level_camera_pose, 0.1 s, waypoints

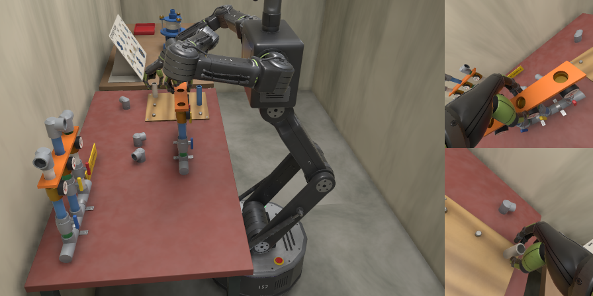R -326 853 1775, 0 100 -1, -99 0 -17, 32, tips 15 23 124, 24 70 125, 6 70 125, -10 40 66, -22 39 60. L -144 642 1314, 2 100 0, 99 -2 11, 42, tips 15 -19 124, 23 -76 125, 6 -76 125, -10 -43 56, -22 -42 51. Base. Camera 1702, 1 57 82, 100 -2 0
R419713694500600499401500483032t500500500i500500500m500500500r500500500l500500500 L464661578502600500599498511042t500500500i500500500m500500500r500500500l500500500 B500500500

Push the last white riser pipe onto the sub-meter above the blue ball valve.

R419714694500600499402500483023t500507499i499495499m500495499l501500500 L464661578502600501599498511042t500501500i500499500m500499500
